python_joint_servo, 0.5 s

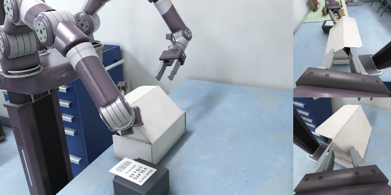R joints 17 47 49 43 -140 -84 -161, 453 -157 152, -29 76 -58, 87 47 18, 50. L joints 19 36 35 78 -126 -71 -163, 452 141 211, -6 -82 -56, -96 20 -19, 50. Torso joints 782. Base. Camera 852 -823 571, -41 82 -40, 90 43 -5
right.servo_j([0.296, 0.820, 0.852, 0.743, -2.441, -1.466, -2.810])
right.gripper.move(0.050)
left.servo_j([0.323, 0.624, 0.614, 1.362, -2.204, -1.242, -2.852])
left.gripper.move(0.050)
torso.move(0.782)
base.move(0.000, 0.000, 0.000)

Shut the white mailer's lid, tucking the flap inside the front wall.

right.servo_j([0.293, 0.830, 0.844, 0.737, -2.444, -1.470, -2.799])
left.servo_j([0.028, 0.178, 0.786, 1.805, -1.731, -0.978, -2.755])
